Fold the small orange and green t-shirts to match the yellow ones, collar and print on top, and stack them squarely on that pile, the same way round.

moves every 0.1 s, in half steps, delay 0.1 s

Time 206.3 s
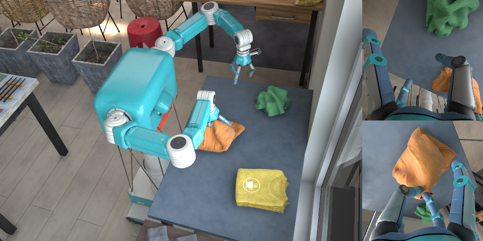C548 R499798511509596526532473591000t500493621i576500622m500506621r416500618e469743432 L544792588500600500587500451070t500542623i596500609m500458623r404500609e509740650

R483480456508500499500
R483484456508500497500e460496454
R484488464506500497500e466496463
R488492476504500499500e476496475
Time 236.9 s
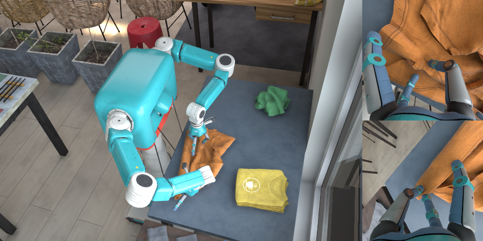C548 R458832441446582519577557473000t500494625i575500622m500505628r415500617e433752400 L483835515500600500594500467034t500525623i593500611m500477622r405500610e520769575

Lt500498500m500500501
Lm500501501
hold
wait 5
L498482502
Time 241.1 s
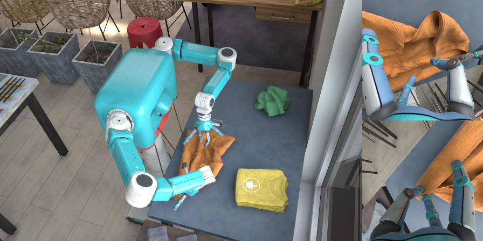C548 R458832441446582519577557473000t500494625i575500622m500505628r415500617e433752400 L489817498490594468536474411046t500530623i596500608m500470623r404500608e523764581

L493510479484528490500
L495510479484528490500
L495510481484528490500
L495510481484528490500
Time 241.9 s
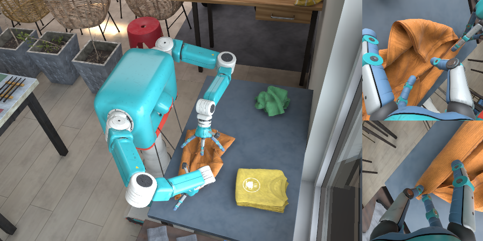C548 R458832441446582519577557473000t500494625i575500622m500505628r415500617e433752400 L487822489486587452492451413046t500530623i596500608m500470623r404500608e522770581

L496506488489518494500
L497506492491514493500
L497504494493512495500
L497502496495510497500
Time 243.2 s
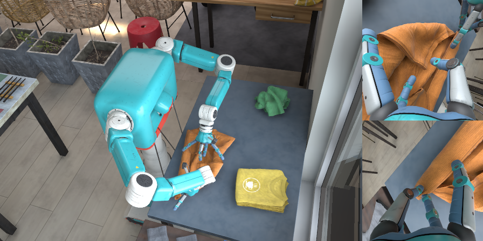C548 R458832441446582519577557473000t500494625i575500622m500505628r415500617e433752400 L487828485481582446473443423046t500530623i596500608m500470623r404500608e521774581

L498514488
L496510485498500500500
L493506481
L490502477
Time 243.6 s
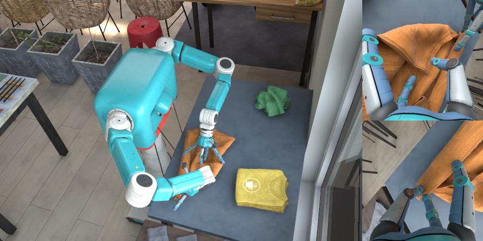C548 R458832441446582519577557473000t500494625i575500622m500505628r415500617e433752400 L487832482481582445473442423046t500530623i596500608m500470623r404500608e519777579

L488498478
L488498478
L488498478
L491496481
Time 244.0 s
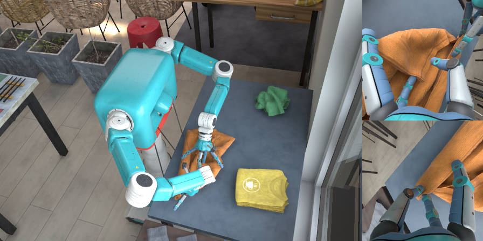C548 R458832441446582519577557473000t500494625i575500622m500505628r415500617e433752400 L485832477481582445473442423046t500530623i596500608m500470623r404500608e517777574

L494496487
hold
hold
hold
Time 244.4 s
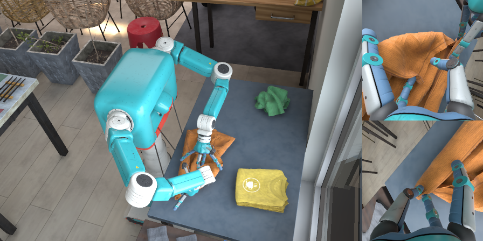C548 R458832441446582519577557473000t500494625i575500622m500505628r415500617e433752400 L484832474481582445473442423046t500530623i596500608m500470623r404500608e516778571

hold
L500500502t500495500m500505500
L501500504
L501502506t500495500m500505500
L499502506t500495500m500506500
L499502506t500495500m500506500
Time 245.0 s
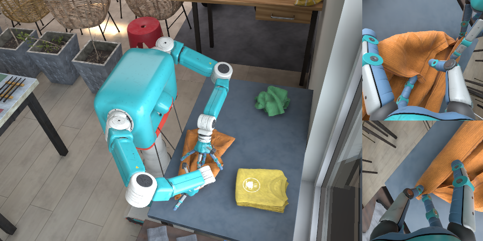C548 R458832441446582519577557473000t500494625i575500622m500505628r415500617e433752400 L485833475481582445473442423036t500524623i596500608m500475623r404500608e516778572

L501500506t500495500m500506500
L501500506t500495500m500506500
L501502506t500495500m500506500
Lt500495500m500506500
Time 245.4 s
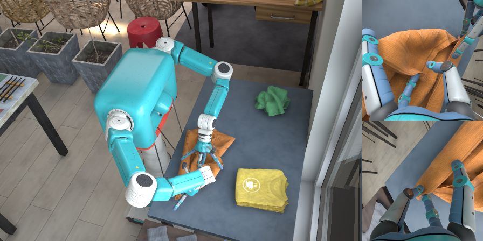C548 R458832441446582519577557473000t500494625i575500622m500505628r415500617e433752400 L485834476481582445473442423023t500518623i596500608m500482624r404500608e516778573

L501500504t500495500m500506500
L501500506t500495500m500506500
L501502506t500495500m500506499
L501502506t500495500m500507499
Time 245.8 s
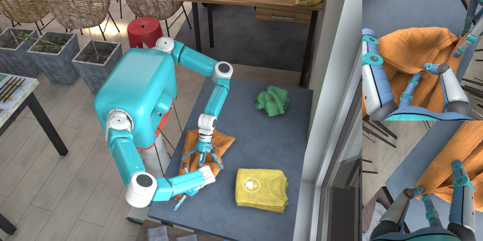C548 R458832441446582519577557473000t500494625i575500622m500505628r415500617e433752400 L485834477481582445473442423010t500512623i596500608m500488624r404500608e516779574

L499502506t500495500m500506500
L499500506t500495500m500505500
L501500504t500495500m500506502
L500500502t500494499m500508501
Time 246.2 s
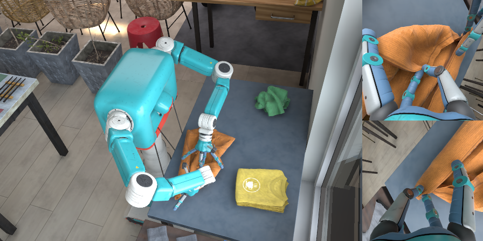C548 R458832441446582519577557473000t500494625i575500622m500505628r415500617e433752400 L486835478481582445473442423000t500507624i596500608m500493624r404500608e517779575

L498498502t500493499
Lm500508497
Lt500486491i499500501m500526485r502500502
Lt500475479i497500502m500543465r504500503
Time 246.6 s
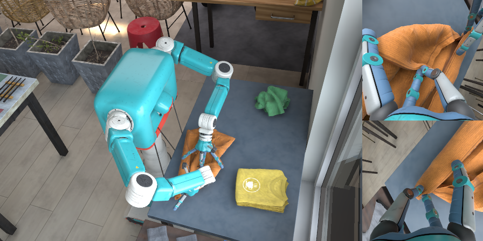C548 R458832441446582519577557473000t500494625i575500622m500505628r415500617e433752400 L486836479481582445473442423000t500503625i596500608m500495627r404500608e517779575

Lt500469470i495500504m500551447r505500504
Lt500471472i495500504r505500504
Li495500504r505500504
Lt500472474i495500504r505500504
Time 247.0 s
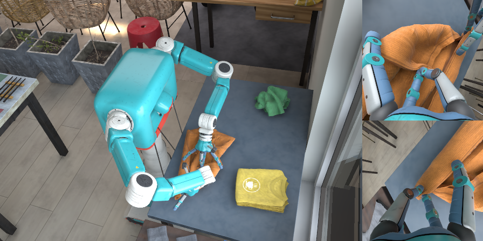C548 R458832441446582519577557473000t500494625i575500622m500505628r415500617e433752400 L486836478481582445473442423000t500500622i591500612m500496627r409500612e517779575

Li494500504r506500504
Li494500504r506500504
Li494500503r506500503
Li494500503r506500503
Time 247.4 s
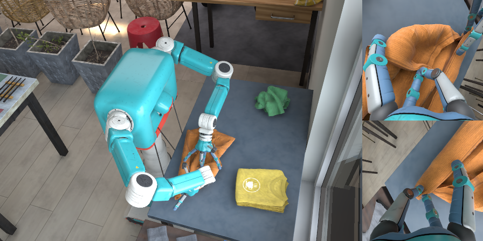C548 R458832441446582519577557473000t500494625i575500622m500505628r415500617e433752400 L486835478481582445473442423000t500500622i585500616m500496627r415500617e517779575

Li495500503r506500503
hold
Li497500502r504500502
Li496500502r504500502
Li496500502
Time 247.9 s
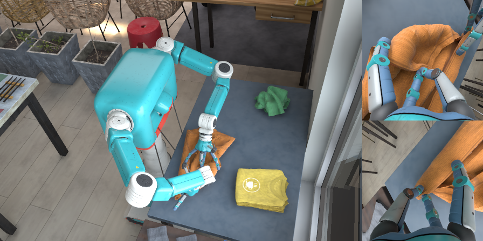C548 R458832441446582519577557473000t500494625i575500622m500505628r415500617e433752400 L486835478481582445473442423000t500500622i579500620m500496627r422500621e517779575

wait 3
L498496498
L497494496t500478480i502500499m500544459r497500499
L497494494t500499494i511500494m500524481r490500495
L497494494t500520500i514500492m500498493r483500490
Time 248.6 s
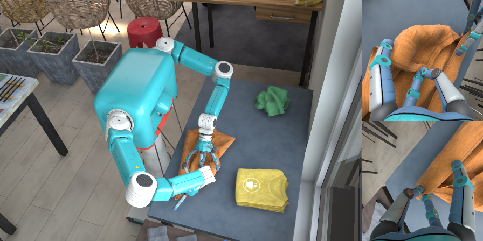C548 R458832441446582519577557473000t500494625i575500622m500505628r415500617e433752400 L485835478481582445473442423000t500500622i576500621m500496627r424500622e517779575

L497494494t500523501i516500490m500481496r485500490
L497492496t500520502i512500491m500474499r489500492
L497494496m500477502r493500494
L497494496
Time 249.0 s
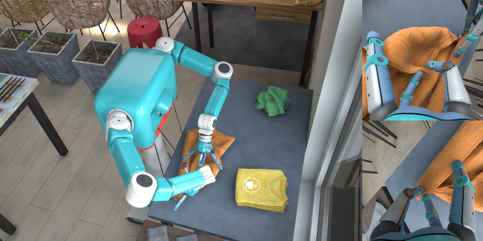C548 R458832441446582519577557473000t500494625i575500622m500505628r415500617e433752400 L485834477481582445473442423023t500523623i594500611m500486622r408500612e516779574

L497494494i503500497r498500498
L497494494i503500497
L495494497
L495494497
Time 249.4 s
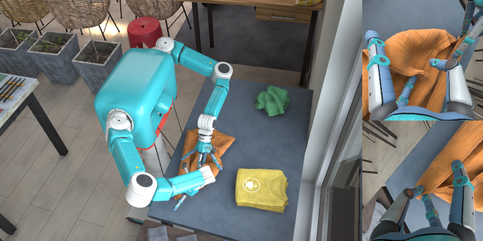C548 R458832441446582519577557473000t500494625i575500622m500505628r415500617e433752400 L485834476481582445473442423040t500527623i593500611m500473623r404500609e516778572

L495492495
L497494494
hold
L498496500
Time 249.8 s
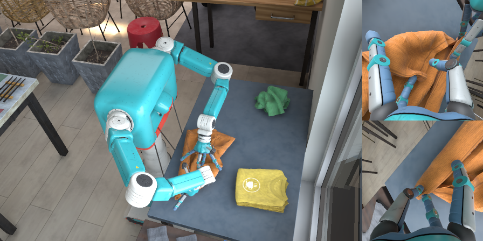C548 R458832441446582519577557473000t500494625i575500622m500505628r415500617e433752400 L484833475481582445473442423040t500527623i593500612m500473623r404500608e516778571

hold
hold
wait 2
Le493530505
L500496500e485552508
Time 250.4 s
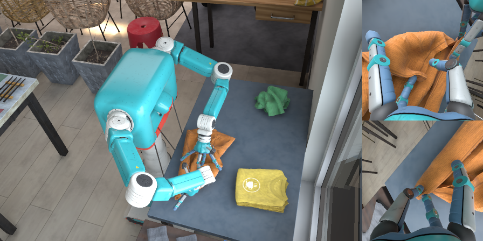C548 R458832441446582519577557473000t500494625i575500622m500505628r415500617e433752400 L484833474481582445473442423040t500527623i593500612m500473623r404500608e516778571

Le479560509
L500496498e481548505
L498498498506500499500e485522494
L498500498512500496500
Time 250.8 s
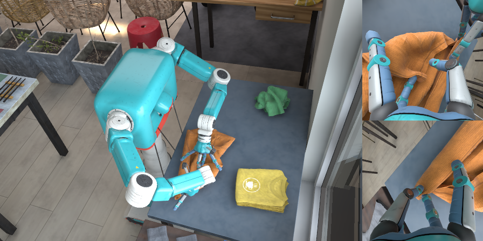C548 R458832441446582519577557473000t500494625i575500622m500505628r415500617e433752400 L484833474481582446473443423040t500527623i593500612m500473623r404500608e512789573

L497500496517500493500
L495504497521500491500
L497504496523500490500
L497504496525500492500
